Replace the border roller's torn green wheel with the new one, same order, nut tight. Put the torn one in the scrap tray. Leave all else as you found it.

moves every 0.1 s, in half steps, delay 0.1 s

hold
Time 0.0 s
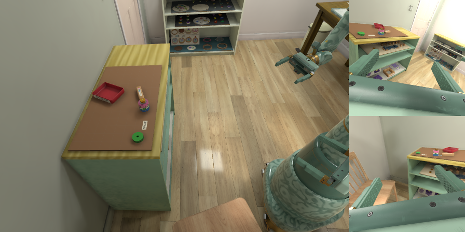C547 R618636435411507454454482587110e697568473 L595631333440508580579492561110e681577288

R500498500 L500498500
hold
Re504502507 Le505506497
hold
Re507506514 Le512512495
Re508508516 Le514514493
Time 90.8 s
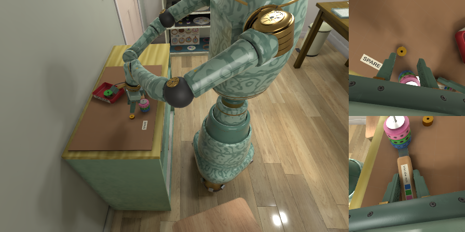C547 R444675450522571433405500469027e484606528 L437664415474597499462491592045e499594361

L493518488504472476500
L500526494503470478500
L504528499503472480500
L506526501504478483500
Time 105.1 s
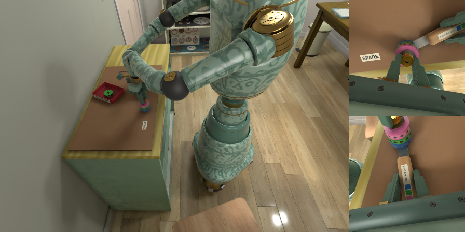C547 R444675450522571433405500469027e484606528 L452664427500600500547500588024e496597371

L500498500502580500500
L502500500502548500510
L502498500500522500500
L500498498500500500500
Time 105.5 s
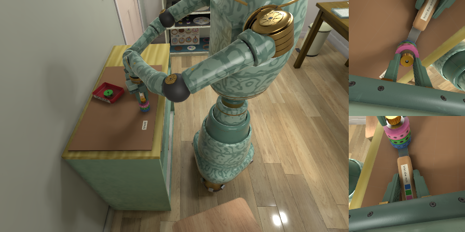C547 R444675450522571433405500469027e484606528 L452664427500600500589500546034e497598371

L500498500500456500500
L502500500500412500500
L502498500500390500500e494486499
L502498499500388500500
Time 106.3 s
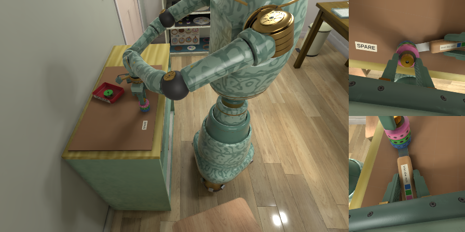C547 R444675450522571433405500469027e484606528 L451664427500600500498500600034e496596371

L502500500500388500500
L500498500500388498500
L502498500500388498500e493482502
L502498500498388500500
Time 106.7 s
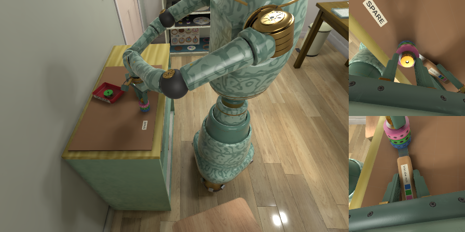C547 R444675450522571433405500469027e484606528 L452664427500600500425500566034e495594371

L502498500498388500500
L502500500500388500500
L502500499500386500500
L500498500500388500500
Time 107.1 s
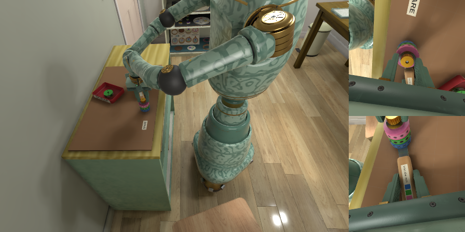C547 R444675450522571433405500469027e484606528 L452664427500600500401500490034e494591371

L500498500500388500500
L502498500500388500500
L502498500500388500500
L502498500500388500500e493480502
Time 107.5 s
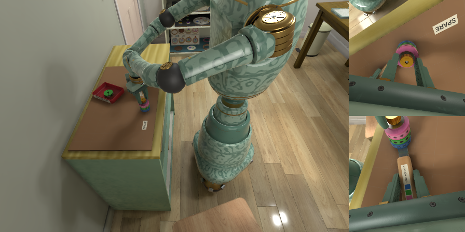C547 R444675450522571433405500469027e484606528 L452664427500600500440500420034e493588372

L502498500500388500500
L502498500500388500500
L500498500500388500500
L500500500500386500500
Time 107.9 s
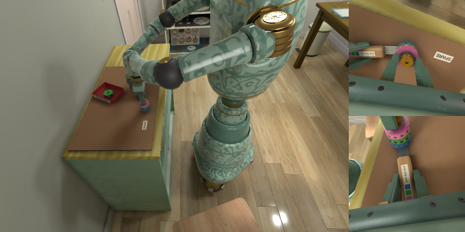C547 R444675450522571433405500469027e484606528 L452664427500600500518500402034e492585372

L500500500500386500500
L502500500500396500500
L502498499500432500500
hold
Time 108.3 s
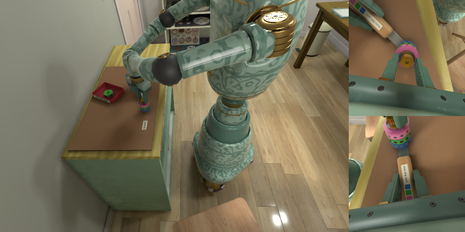C547 R444675450522571433405500469027e484606528 L451664427500600500584500445034e491582373

hold
L500498500500500500466
hold
hold
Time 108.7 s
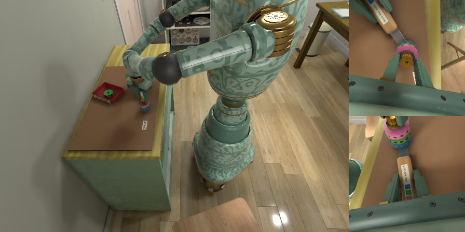C547 R444675450522571433405500469027e484606528 L451664427500600500589500455025e491581373

L502498500
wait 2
L502498500500546500500
L502498500500590500500
L502498500500608500500
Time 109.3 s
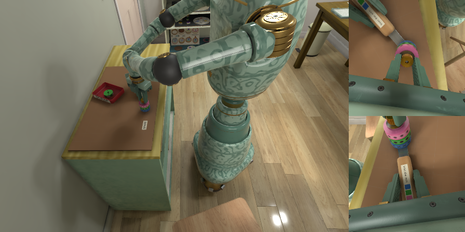C547 R444675450522571433405500469027e484606528 L451664427500600500578500437024e491582373

L500498500502610500500e503510497
L500498500502610500500
L500498500500612500500
L502498500500608500500
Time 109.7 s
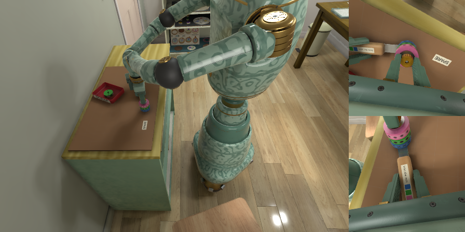C547 R444675450522571433405500469027e484606528 L451664427500600500508500400024e492585372

L502498500500608500500
L502498500502610500500
L502498500502610500500
L502498500500612500500
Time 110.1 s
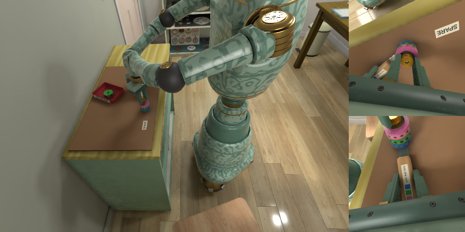C547 R444675450522571433405500469027e484606528 L451664427500600500434500425024e493588372

L500498500500610500500
L500498500500608498500
L502498500500610500500
L502498500500610500500e502506500
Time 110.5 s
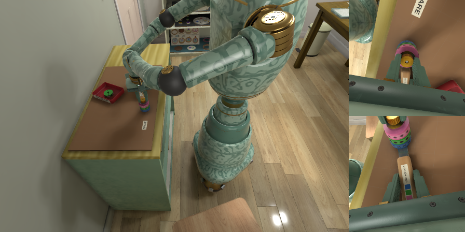C547 R444675450522571433405501469027e484606528 L451664427500600500400500495024e494591371

L502498500500612500500
L500498500500610500500
L502498500500610500500
L502498500500610500500
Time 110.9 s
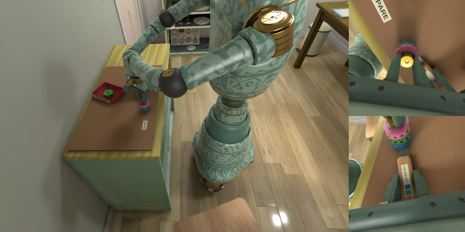C547 R444675450522571433405500469027e484606528 L451664427500600500428500569024e495593371

L502498500500610500500
L500498500500610500500
L500498500500610500500
L502498500500610500500
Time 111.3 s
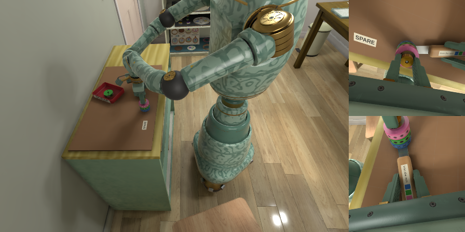C547 R444675450522571433405500469027e484606528 L451664427500600500500500600024e496596371

L502498500500612500500
L502498500500610500500e500502502
L502498500500604500500
L500498500500578500500
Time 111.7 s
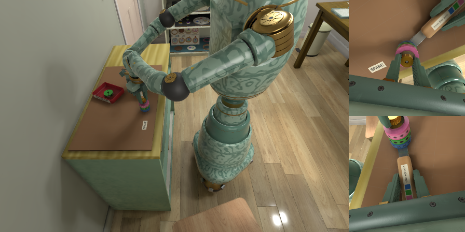C547 R444675450522571433405500469027e484606528 L451664427500600500572500569024e497598372

L502498500500550500510
L502498500500522500500
L502498500500506500500
hold
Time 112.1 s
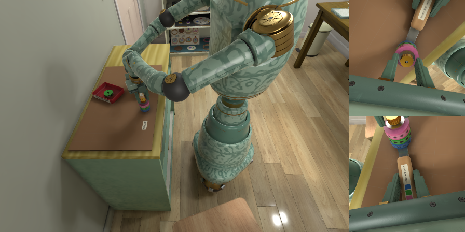C547 R444675450522571433405500469027e484606528 L452664427500600500590500543034e497598372

L500500500500492500500
L500500500500454500500
L502498500500412500500
L502498500500392500500
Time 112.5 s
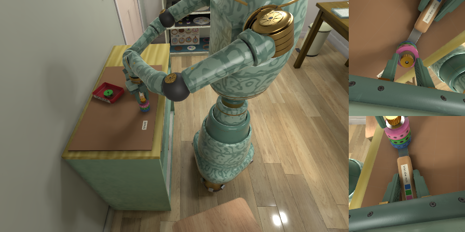C547 R444675450522571433405500469027e484606528 L451664427500600500578500562034e497598372

L502498499500388500500
L500500498500388500500
L500500500500388500500
L502498500498388500500e494484500
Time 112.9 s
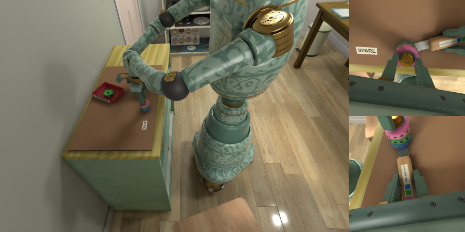C547 R444675450522571433405500469027e484606528 L451664427500600501508499600034e496597371

L502498500498386500500
L502498500500386500500
L500498500500388500500
L502498499500388500500
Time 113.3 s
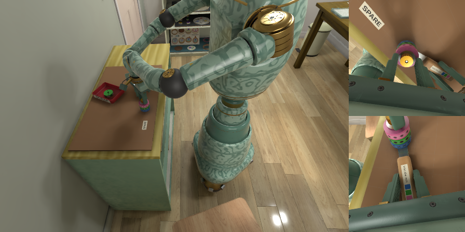C547 R444675450522571433405500469027e484606528 L451664427500600500432500573034e495594371

L502500500500388500500
L502500500500386500500
L500498500500388500500
L500498498500386500500e494482500
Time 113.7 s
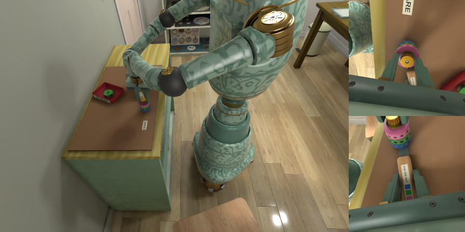C547 R444675450522571433405500469027e484606528 L451664427500600500400500490034e494592371

L502498499500388498500
L502498500500388498500
L502498500500388500500
L502500500500388500500
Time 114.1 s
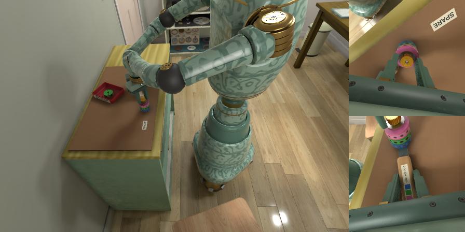C547 R444675450522571433405500469027e484606528 L451664427500600500433500426034e493589372

L502498500500390500500
L502500500500386500500
L500498500500388500500
L500498500500388500500e495480505
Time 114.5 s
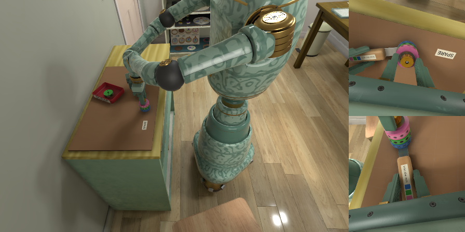C547 R444675450522571433405500469027e484606528 L452664427500600500508500400034e493586372

L502498499500388500500
L502498499500388500500
L502500500500396500500
L500498500500432500500
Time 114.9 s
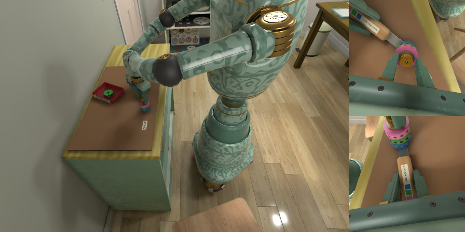C547 R444675450522571433405500469027e484606528 L452664427500600500578500438034e492583373

hold
hold
L502500500500500500466
hold
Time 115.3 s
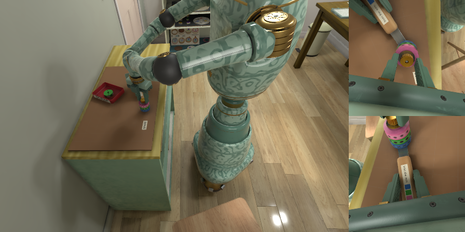C547 R444675450522571433405500469027e484606528 L451664427500600500589500454034e491582373

hold
hold
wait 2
L502500500500546500500
L502500500500590500500
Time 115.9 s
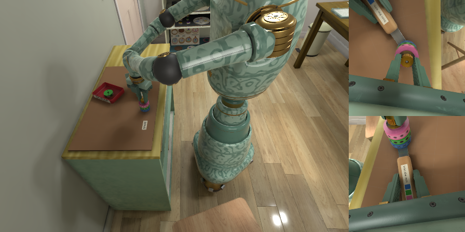C547 R444675450522571433405500469027e484606528 L451664427500600500588500452024e491582373

L502500500500610500500
L502500499500610500500
L502500499500610500500
L502500500500610498500e505510497
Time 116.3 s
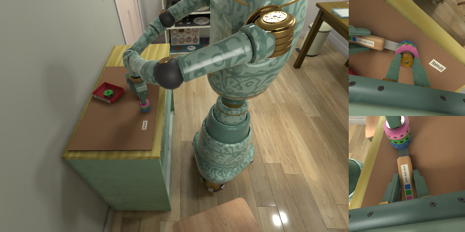C547 R444675450522571433405500469027e484606528 L452664427500600500527500404024e492585372

L502500500500610498500
L502500500500610500500
L502498500500610500500
L500498500500610500500
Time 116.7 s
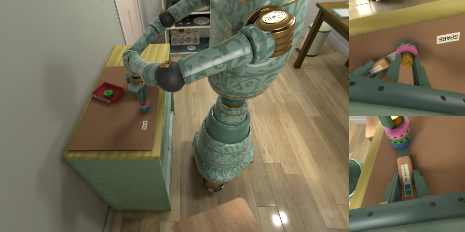C547 R444675450522571433405500469027e484606528 L452664427500600500449499414024e493588372

L500498500500610500500
L500498498500608500500
L502498500500610500500
L500498500500610500500
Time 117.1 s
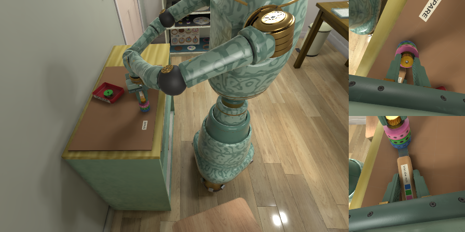C547 R444675450522571433405500469027e484606528 L451664427500600500403500476024e494591371

L500498500500610500500e502506500
L500498500500610500500
L500498500500612500500
L502498500500610500500
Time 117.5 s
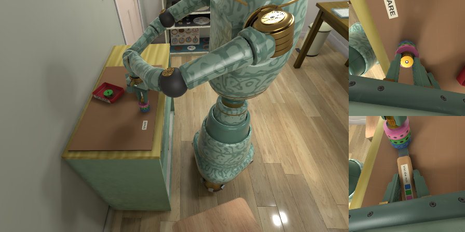C547 R444675450522571433405500469027e484606528 L451664427500600500416500554024e495593371

L502498500500610500500
L502498500500610500500
L500498500500610500500
L500500500500610500500
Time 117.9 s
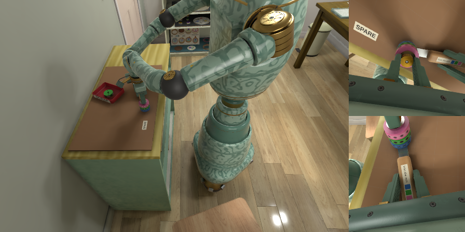C547 R444675450522571433405500469027e484606528 L451664427500600500481500598024e496595371

L502498500500610500500
L502498500500612500500
L502498500500610500500e500502502
L502498500500606500500
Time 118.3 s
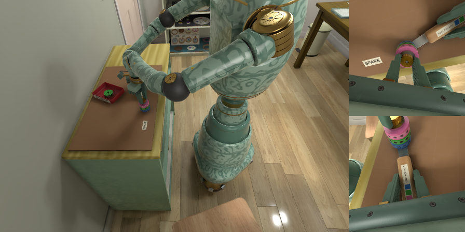C547 R444675450522571433405500469027e484606528 L451664427500600500558500582024e497598372

L502498500500578500500
L502498500500548500510
L500498500500522500500
hold
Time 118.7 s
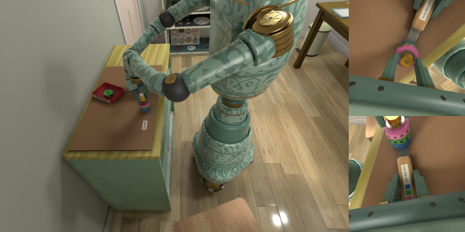C547 R444675450522571433405500469027e484606528 L451664427500600500590500544034e497598372

hold
L502500500500492500500
L502500500500454500500
L502498500500412500500
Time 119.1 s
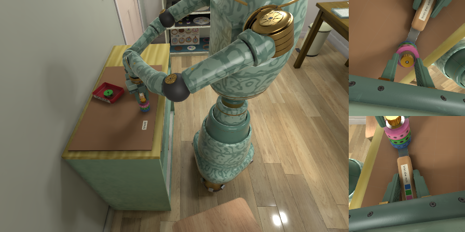C547 R444675450522571433405500469027e484606528 L451664427500600500588500548034e497598372

L502498500500392500500
L502500500500390500500
L502500500500390500500
L500498498500388500500
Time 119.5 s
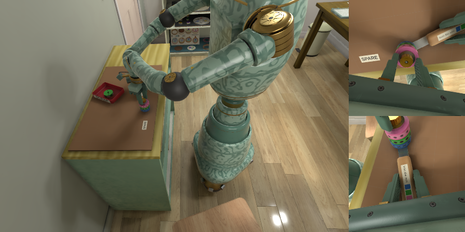C547 R444675450522571433405500469027e484606528 L451664427500600500529500596034e496597372

L500498498498386500500e494484500
L500498500498386500500
L502498500500388500500
L502498500500388500500
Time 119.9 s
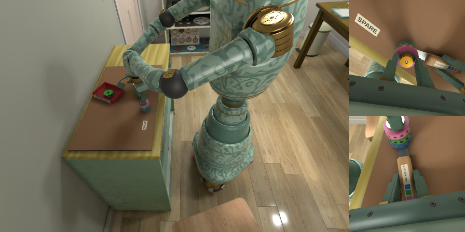C547 R444675450522571433405500469027e484606528 L451664427500600500448500586034e495595372

L502500499500390500500
L502500500500390500500
L502498500500388500500
L500498500500388500500
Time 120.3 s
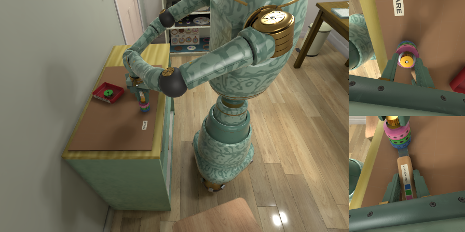C547 R444675450522571433405500469027e484606528 L452664427500600500402500521034e495593371

L500498500500388500500e496482499
L502500500500388500500
L502498500500388500500
L502498500500386500500
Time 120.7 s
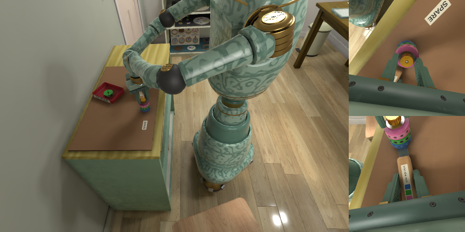C547 R444675450522571433405500469027e484606528 L451664427500600500418500442034e494590372

L502498500500388500500
L502500499500388500500
L500498498500388500500
L502498500500388500500e495480503
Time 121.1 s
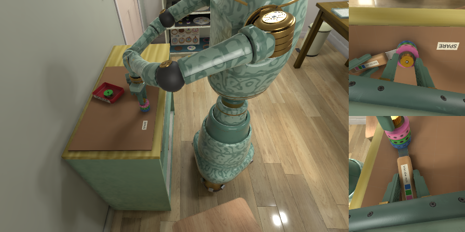C547 R444675450522571433405500469027e484606528 L452664427500600500487500401034e493588372

L502498500500388500500
L502498500500390500500
L500500500500388500500
L500500500500394500500
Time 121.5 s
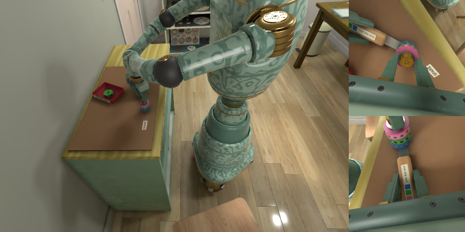C547 R444675450522571433405500469027e484606528 L452664427500600500564500423034e492584373

L502498500500434500500
L502498499500476500500
hold
L500498500500500500466
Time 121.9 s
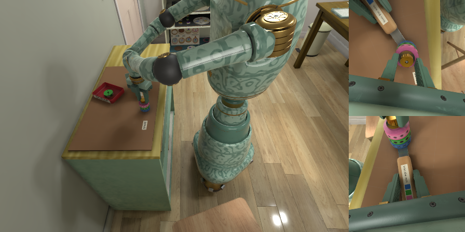C547 R444675450522571433405500469027e484606528 L452664427500600500589499455034e491582373

hold
L502498500
hold
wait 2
L502498500502544500500
